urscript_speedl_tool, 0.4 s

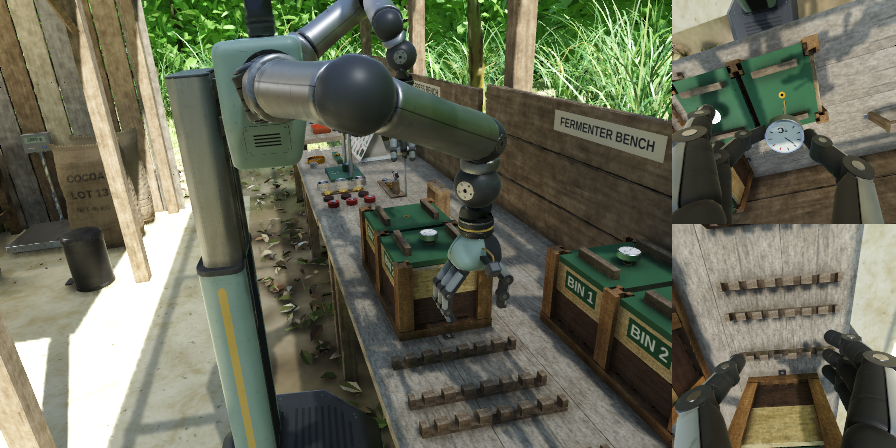R 216 496 771, 0 100 -1, -99 0 -16, 90, tips 0 -55 145, 23 53 146, 0 53 147, -23 53 147. L 158 309 1258, 1 100 1, 18 -1 98, 38, tips 0 29 145, 23 -83 143, 0 -26 147, -23 -78 145. Base. Camera 690, -3 38 93, 100 8 0

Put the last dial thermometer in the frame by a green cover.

speedl(in_tool([-0.001, -0.001, 0.000, 0.00, 0.00, 0.00]), a=5) # right
rq_move(72) # right
set_thumb([0.000, 0.000, 0.000]) # right
set_index([0.000, 0.000, 0.000]) # right
set_middle([0.000, 0.000, 0.000]) # right
set_ring([0.000, 0.000, 0.000]) # right
speedl(in_tool([0.006, -0.011, 0.045, 0.00, 0.00, 0.00]), a=5) # left
rq_move(208) # left
set_thumb([0.000, 0.000, 0.000]) # left
set_index([0.000, 0.000, 0.000]) # left
set_middle([0.000, 0.000, 0.000]) # left
set_ring([0.000, 0.000, 0.000]) # left
set_base([0.000, 0.000, 0.000])
